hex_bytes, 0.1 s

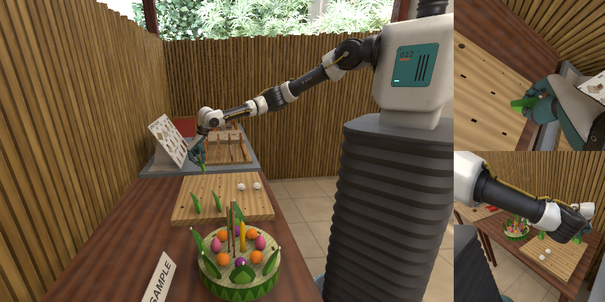R -143 394 980, 27 96 1, -96 27 -1, 9, tips 15 35 124, 24 59 125, 6 59 125, -10 40 59, -21 40 53. Base. Camera 493, -1 33 94, 100 4 0

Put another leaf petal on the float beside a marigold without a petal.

9067447C77F781D876FFF800800800800800800800800800800800800800800800800800800
